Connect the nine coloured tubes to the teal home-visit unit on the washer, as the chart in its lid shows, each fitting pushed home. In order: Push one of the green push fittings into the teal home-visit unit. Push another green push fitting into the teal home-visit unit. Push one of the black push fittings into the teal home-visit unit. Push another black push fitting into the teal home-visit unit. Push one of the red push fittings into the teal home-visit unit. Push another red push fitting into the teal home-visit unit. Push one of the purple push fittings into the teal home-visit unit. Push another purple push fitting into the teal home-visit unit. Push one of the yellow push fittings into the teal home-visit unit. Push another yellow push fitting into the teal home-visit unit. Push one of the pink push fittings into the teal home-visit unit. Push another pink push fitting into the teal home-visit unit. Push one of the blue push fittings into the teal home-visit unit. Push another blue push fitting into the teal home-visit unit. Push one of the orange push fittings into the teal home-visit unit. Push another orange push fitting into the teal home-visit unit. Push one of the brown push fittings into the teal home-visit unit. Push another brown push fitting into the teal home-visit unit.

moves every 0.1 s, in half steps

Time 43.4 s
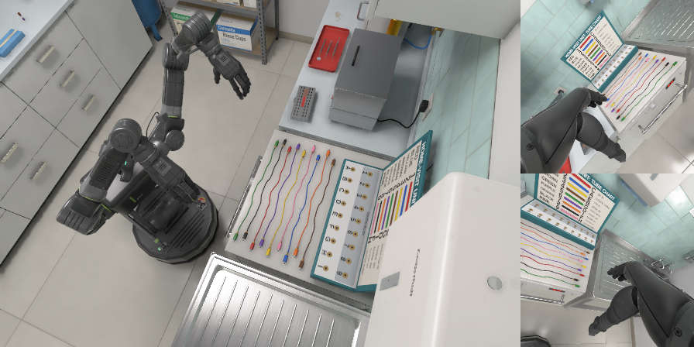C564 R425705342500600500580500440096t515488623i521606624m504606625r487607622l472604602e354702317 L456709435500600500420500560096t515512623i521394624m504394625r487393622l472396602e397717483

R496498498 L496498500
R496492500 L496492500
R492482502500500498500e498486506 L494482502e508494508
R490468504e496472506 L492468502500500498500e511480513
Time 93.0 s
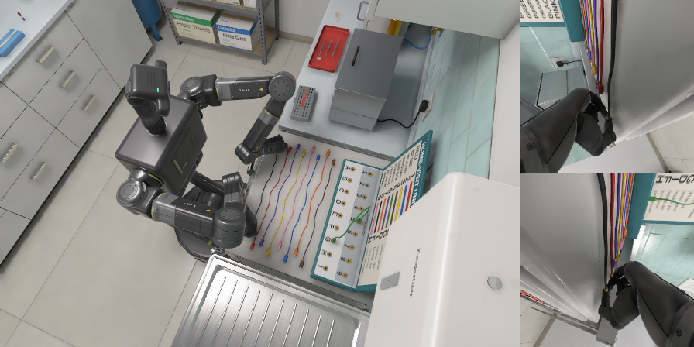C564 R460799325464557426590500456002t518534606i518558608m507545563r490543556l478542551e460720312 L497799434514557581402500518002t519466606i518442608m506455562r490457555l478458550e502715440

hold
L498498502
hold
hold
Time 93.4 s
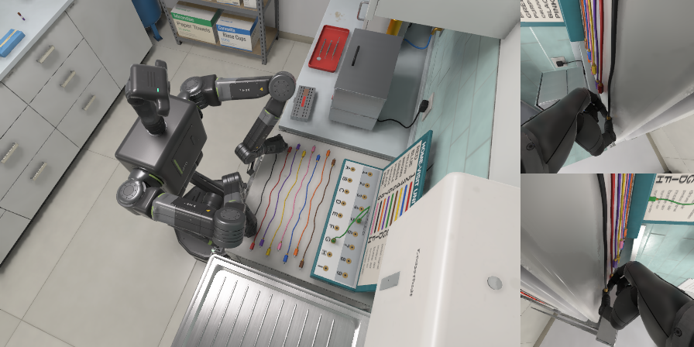C564 R460799325464557426590500456002t518534606i518558608m507545563r490543556l478542551e460720312 L497799434514557581402500518002t519466606i518442608m506455562r490457555l478458550e502715440

hold
R498504498t499507496i501492496 L498502500t499492496i502508496
R498508498t499505497i501494497 L498508500t499494497i501506497
R498512500t499504498i501495498 L498512500t499496498i501505498
R498516498 L498514500e499512490
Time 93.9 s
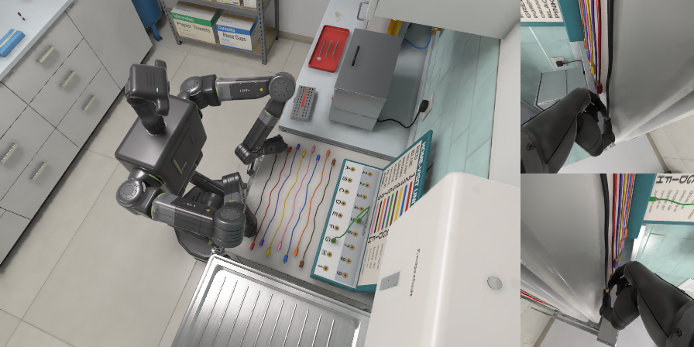C564 R460800325464557426590500456002t516535605i518558608m507545563r490543556l478542551e460721312 L497800434514557581402500517002t516466606i518442608m506455562r490457555l478458550e503716440

R498514498 L498512500e499508490
R498514498 L498514500
hold
hold
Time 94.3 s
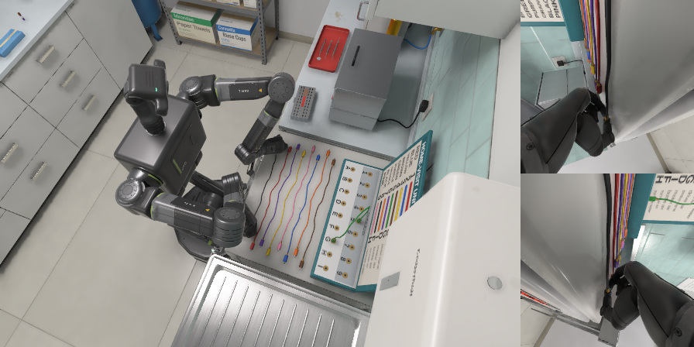C564 R460800325465557426590499456002t516535605i518558608m507545563r490543556l478542551e460722312 L497801434515557581402501517002t516465606i518442608m506455562r490457555l478458550e503716439

Rt503510495i502489494m500499502r500499501l501499501 Lt503490495i502511494m500500502r500500502l501500502
Rt504518490i504482488l501499502 Lt504482490i504518489l501501502
Rt505523486i505477484l500500501 Lt505476485i505522484r500500501
Rt505523485m500500499 Lr500500499
R500508498r500501499l500501499 L500508498i506523484m500500499l500499499
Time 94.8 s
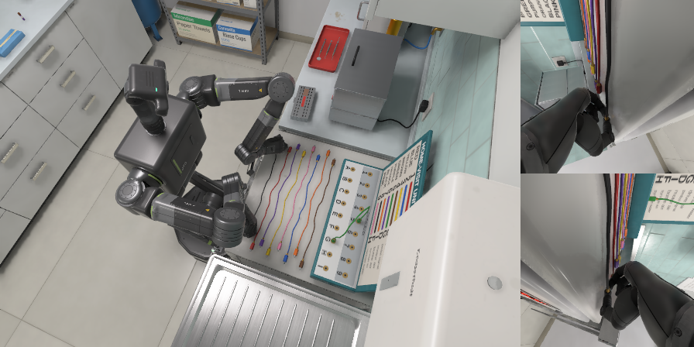C564 R460801325465557426590499456001t516535605i518558608m507544564r490542557l478541552e460722312 L497801434515557581402501517002t516465605i518442607m506455564r490457557l479459552e503716439

R500500498i506477483 L500500498t505476484
R504488496504502500500 L504488496496500502500r500499499
R510474492508502496500 L510474492490498501500
R515458485515504487500t504523485i505478484m500501499 L515456483480498501500t504477484i505521484m500499499
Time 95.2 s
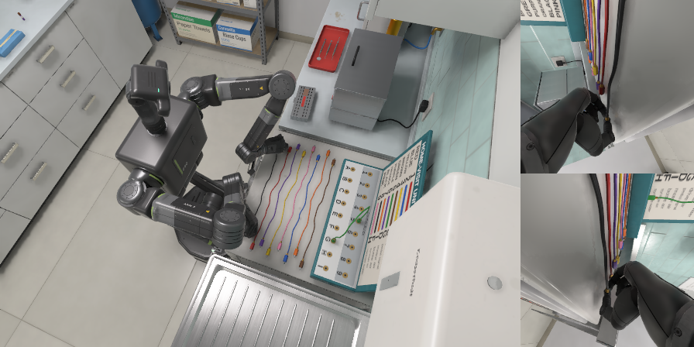C564 R461798324465560428590500456001t517535606i518558608m507544563r490543556l478542551e459719310 L498799433514560579401500517001t516465606i518442608m506456563r490457556l478458551e502713442

R517448479523506481500t503519488i504482488m500501498r499500498l500500499 L517446477470496502500t503481488i504518488m500499498r500499499l500500499
R521444471529506477500t502515491i503486491m500501498r499501498l500501498 L520444469464496500500t503485491i503514491r500499498l500499498
R526444465531506476500t502511493i502489493l500500499e442428425 L524444461462496500500t502488493i502511493l500500499e479446565
R528448459531506476500e432434423 L528448453462496500500e479454555
